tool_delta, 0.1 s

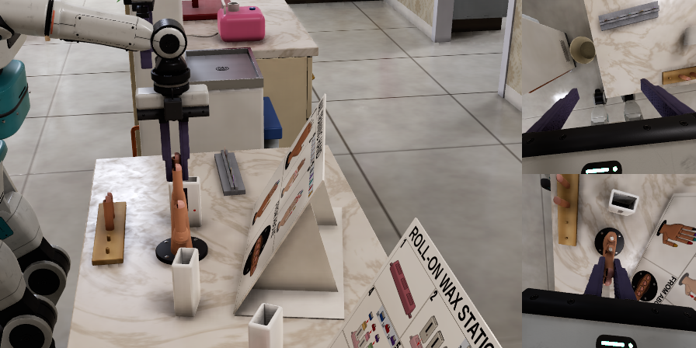R -166 624 1364, 0 100 0, 99 0 13, 17. L -273 526 1820, 0 100 0, 9 0 -100, 128. Base. Camera 802, -1 42 91, 100 1 0

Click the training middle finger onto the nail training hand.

R500500500500500500519 L500500500 B500500500
